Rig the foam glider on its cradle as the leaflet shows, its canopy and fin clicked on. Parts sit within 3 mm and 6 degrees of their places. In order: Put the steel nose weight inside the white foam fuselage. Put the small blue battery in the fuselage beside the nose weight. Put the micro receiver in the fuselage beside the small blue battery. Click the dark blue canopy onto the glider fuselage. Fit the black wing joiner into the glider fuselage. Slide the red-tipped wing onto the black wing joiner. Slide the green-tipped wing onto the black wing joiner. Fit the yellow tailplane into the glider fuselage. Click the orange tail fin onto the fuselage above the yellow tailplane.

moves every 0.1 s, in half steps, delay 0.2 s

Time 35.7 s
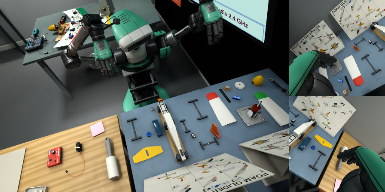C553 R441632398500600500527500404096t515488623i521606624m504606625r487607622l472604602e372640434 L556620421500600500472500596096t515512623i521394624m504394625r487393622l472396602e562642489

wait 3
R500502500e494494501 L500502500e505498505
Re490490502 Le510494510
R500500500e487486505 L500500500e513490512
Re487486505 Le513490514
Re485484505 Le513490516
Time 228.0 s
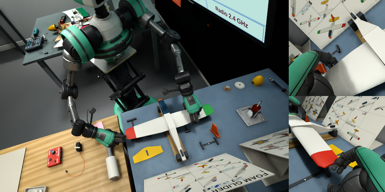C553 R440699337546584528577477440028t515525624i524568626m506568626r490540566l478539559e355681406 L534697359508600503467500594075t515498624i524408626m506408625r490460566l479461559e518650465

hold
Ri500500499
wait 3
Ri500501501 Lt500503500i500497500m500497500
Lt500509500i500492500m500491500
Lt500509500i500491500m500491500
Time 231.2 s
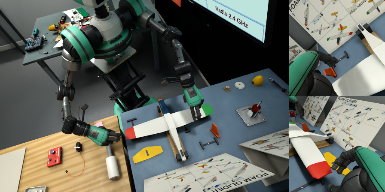C553 R437686334546584528577477440035t515520626i523576627m506563621r490540566l478539559e353677401 L534680359508600504467499594094t515508624i524398626m506399625r490460566l479461559e520644464

Ri497513496m500494475
Ri497505498m501497491
Rm501499495
hold
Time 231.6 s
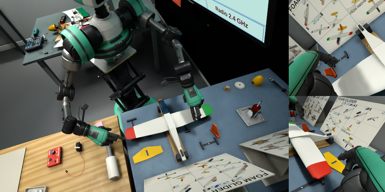C553 R437686334546584528577477440070t515489623i517603625m505544579r490540566l478539559e353677401 L534680359508600504467499594094t515508624i524398626m506399625r490460566l479461559e520644464

hold
Rm500500499
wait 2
R517500484500502502500t500509502i499496501
R538498466502508502500t500515502i499490501
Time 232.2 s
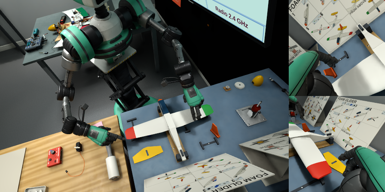C553 R437686334546584528577477440071t515488623i516604624m506544575r490540566l478539559e353677401 L534680359508600504467499594094t515508624i524398626m506399625r490460566l479461559e520644464

R560498445509522504500t500515501i500488501
R571500436514538507500t500510500
R576502431518548510500t500504500i500497500m500500499
R576506433520552508500t501525498i501476498m500500497r500500498l501500498
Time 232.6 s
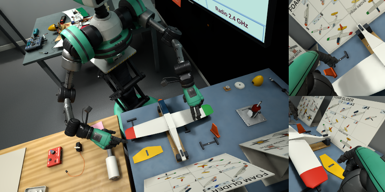C553 R445686326547584527571482432050t515503625i515591626m506544575r490540566l478539559e360675393 L534680359508600504467499594094t515508624i524398626m506399625r490460566l479461559e520644464

R571520436520550506500t500500499i500498500m499500500r500500501l501500500
R562536446519544504500t501516498i501484498m500500499r500500499l500500499
R542548465513530501500t500488500i500511500m500500502r500500501l500500501
R521548483506518501500
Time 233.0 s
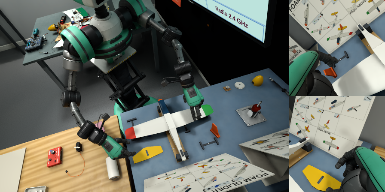C553 R459689313550584522546496411033t515515624i515580626m506544573r490540566l479539559e373674385 L534680359508600504467499594094t515508624i524398626m506399625r490460566l479461559e520644464

R505534495m500500501
R500514500
hold
hold
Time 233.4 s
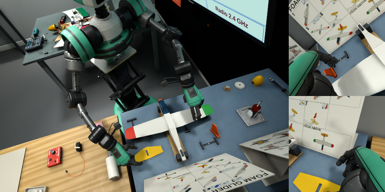C553 R464696309552583520535500407044t515506624i515587626m506544574r490540566l479539559e376675386 L534680359508600504467499594094t515508624i524398626m506399625r490460566l479461559e520644464

hold
R510510510
R521524520500502500500
R531540530
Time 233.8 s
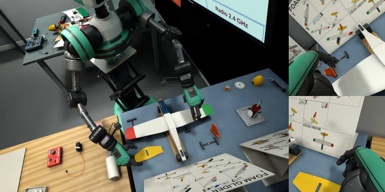C553 R464697309552583520535500406045t515505624i515588626m506544574r490540566l479539559e377676386 L534680359508600504467499594094t515508624i524398626m506399625r490460566l479461559e520644464

R533546530500502500500
R528548525
R515544515500502500500
R508534509
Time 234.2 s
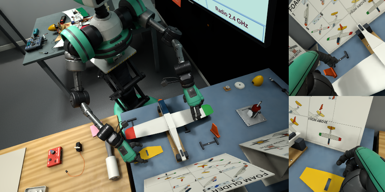C553 R470706315553583519534500406045t515505624i515588626m506544574r490540566l479539559e379679390 L534680359508600504467499594094t515508624i524398626m506399625r490460566l479461559e520644464

R503522505
hold
R500504502
hold
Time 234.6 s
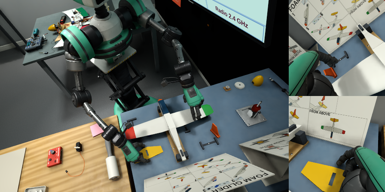C553 R471711316553583519534500406045t515505624i515588626m506544574r490540566l479539559e380681392 L534680359508600504467499594094t515508624i524398626m506399625r490460566l479461559e520644464

hold
R500498500
hold
hold
R500496500
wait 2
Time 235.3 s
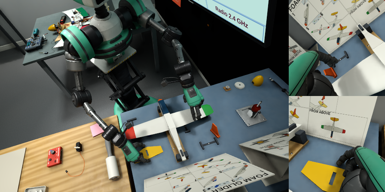C553 R471711316553583519534500406045t515505624i515588626m506544574r490540566l479539559e380681392 L534680359508600504467499594094t515508624i524398626m506399625r490460566l479461559e520644464

hold
R502504500
R504508501
R504508501
hold
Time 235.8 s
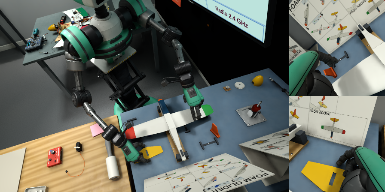C553 R472711316553583519534500406045t515505624i515588626m506544574r490540566l479539559e380681392 L534680359508600504467499594094t515508624i524398626m506399625r490460566l479461559e520644464

Ri499501499
hold
Rt499500500
R500504502i499501500
hold
R500502502t499505500i500493500
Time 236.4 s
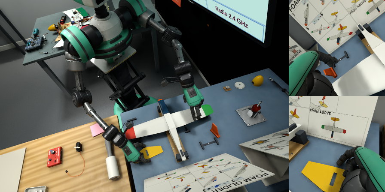C553 R472711316553583519534500406046t515505624i515588625m506544574r490540566l479539559e380681392 L534680359508600504467499594094t515508624i524398626m506399625r490460566l479461559e520644464

R500500500i500494500
R500498500i500494500
Rt500504500i500494500
Rt500504500i500494500
Rt500504500i500495500
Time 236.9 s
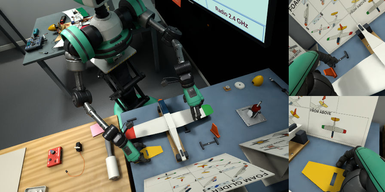C553 R472711316553583519534500406038t515510624i515581625m506544574r490540566l479539559e380681392 L534680359508600504467499594094t515508624i524398626m506399625r490460566l479461559e520644464

Rt500502500i500498500
Rt500502500i500498500m500500498r500500498l500500499
Rt500504500i500497500m500500497l500501498
Rm500500497r500500497
Ri500496500m500500497r500501498l501501498
Rr500501498
Ri500496500
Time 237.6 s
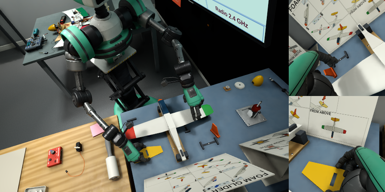C553 R472711316553583519534500406033t516513624i515578625m506544571r490540563l479540557e380681392 L534680359508600504467499594094t515508624i524398626m506399625r490460566l479461559e520644464

Rt499503500i500496500
Rt499503500i500497500
Rt499504500i500497500
hold
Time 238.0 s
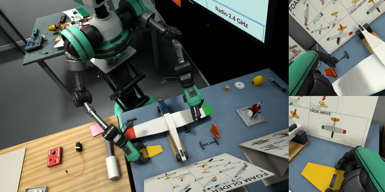C553 R472711316553583519534500406030t516515624i515575625m506544570r490541562l479540556e380681392 L534680359508600504467499594094t515508624i524398626m506399625r490460566l479461559e520644464

R500500500
hold
hold
R500500500
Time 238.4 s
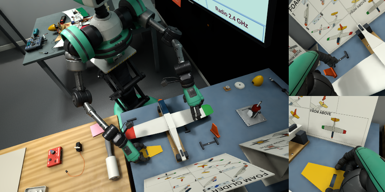C553 R472711316553583519534500406028t515516625i515573625m506544570r490541562l479540556e380681392 L534680359508600504467499594094t515508624i524398626m506399625r490460566l479461559e520644464

R500498500
R500494500
R500492500
R500486500
R500480500
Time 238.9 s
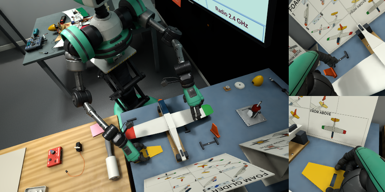C553 R472710316553583519534500406027t515517625i515573625m506544570r490541562l479540556e380681391 L534680359508600504467499594094t515508624i524398626m506399625r490460566l479461559e520644464

R500472500
R500472500
R500480502
hold
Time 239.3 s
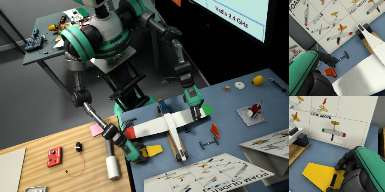C553 R472706316553583519534500406026t515517624i515573625m506544570r490541562l479540556e380680391 L534680359508600504467499594094t515508624i524398626m506399625r490460566l479461559e520644464

R500498500
hold
hold
R502488498
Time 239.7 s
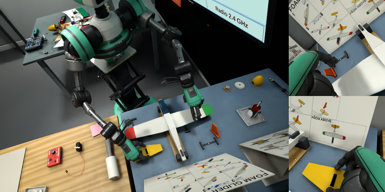C553 R472704316553583519534500406026t515517624i515573625m506544570r490541562l479540556e380680390 L534680359508600504467499594094t515508624i524398626m506399625r490460566l479461559e520644464

R507474493
R516460489500502500500
R526456487502506498500
R540456486504508497500
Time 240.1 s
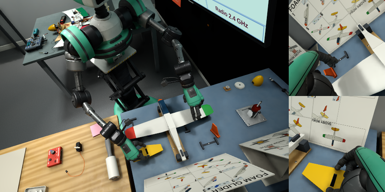C553 R473700315553583519533500406026t515517624i515573625m506544570r490541562l479540556e382679388 L534680359508600504467499594094t515508624i524398626m506399625r490460566l479461559e520644464

R549460488505510497500
R553464489505508495500
R549474492504506497500
R542480493502504498500
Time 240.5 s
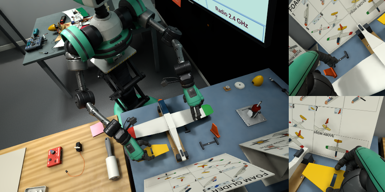C553 R482692312556581518528502404026t515517624i515573625m506544570r490541562l479540556e390676385 L534680359508600504467499594094t515508624i524398626m506399625r490460566l479461559e520644464

R532486495
R518492496
R508496498
hold
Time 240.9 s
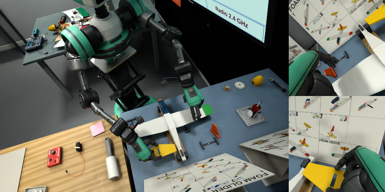C553 R489689310557580518526503403026t515517624i515573625m506544570r490541562l479540556e396674383 L534680359508600504467499594094t515508624i524398626m506399625r490460566l479461559e520644464

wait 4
R498500500
hold
hold
hold
R523500501
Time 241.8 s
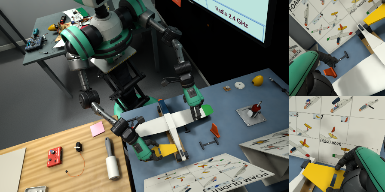C553 R489689310557580517526502403026t515517624i515573625m506544570r490541562l479540556e397674383 L534680359508600504467499594094t515508624i524398626m506399625r490460566l479461559e520644464

R547502502498500498500
R568504502496498499500
R572506502
R574504503
R570504502496500499500
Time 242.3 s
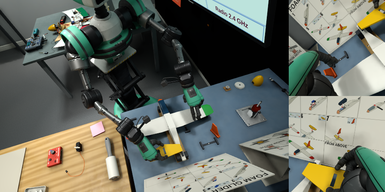C553 R499690310557580517527501404026t515517624i515573625m506544570r490541562l479540556e405671383 L534680359508600504467499594094t515508624i524398626m506399625r490460566l479461559e520644464

R558506502
R545510501
R529508500
R518506500
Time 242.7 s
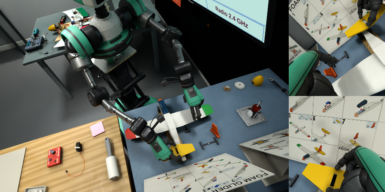C553 R512692310558580515527499404026t515517624i515573625m506544570r490541562l479540556e415667383 L534680359508600504467499594094t515508624i524398626m506399625r490460566l479461559e520644464

R506504501
hold
hold
hold
